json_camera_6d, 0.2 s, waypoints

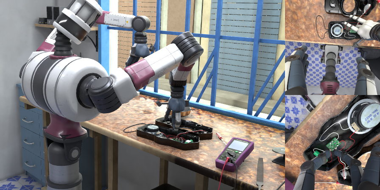R 153 151 1680, -3 97 23, -17 -23 96, 8, tips 0 -14 145, 23 103 129, 0 12 147, -23 102 129. L -12 -97 1684, -2 97 23, 71 18 -68, 126, tips 0 76 145, 23 -74 147, 0 -74 147, -23 -74 147. Camera 1591, 2 -97 -23
{"right": {"position": [0.153, 0.151, 1.680], "rotation": [-0.984, 0.014, -0.176, -0.175, -0.234, 0.956], "gripper": 0.008, "thumb": [0.000, -0.014, 0.145], "index": [0.023, 0.103, 0.129], "middle": [0.000, 0.012, 0.147], "ring": [-0.023, 0.102, 0.129]}, "left": {"position": [-0.012, -0.097, 1.684], "rotation": [0.704, -0.151, 0.694, 0.709, 0.181, -0.681], "gripper": 0.126, "thumb": [0.000, 0.076, 0.145], "index": [0.023, -0.074, 0.147], "middle": [0.000, -0.074, 0.147], "ring": [-0.023, -0.074, 0.147]}}

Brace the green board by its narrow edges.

{"right": {"position": [0.153, 0.151, 1.680], "rotation": [-0.984, 0.013, -0.177, -0.175, -0.234, 0.956], "gripper": 0.009, "thumb": [0.000, -0.015, 0.145], "index": [0.023, 0.102, 0.130], "middle": [0.000, 0.013, 0.147], "ring": [-0.023, 0.102, 0.129]}, "left": {"position": [-0.012, -0.097, 1.684], "rotation": [0.704, -0.151, 0.694, 0.709, 0.181, -0.681], "gripper": 0.126, "thumb": [0.000, 0.076, 0.145], "index": [0.023, -0.074, 0.147], "middle": [0.000, -0.074, 0.147], "ring": [-0.023, -0.074, 0.147]}}
